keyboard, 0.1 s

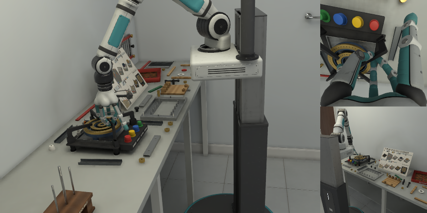R -259 595 1343, -1 100 1, -88 0 -48, 4, tips 0 -10 146, 98 -32 141, 6 8 147, -6 8 146, -94 -31 144. Base. Camera 735, -3 37 93, 100 8 0

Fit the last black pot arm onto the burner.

> f2 s1 x4
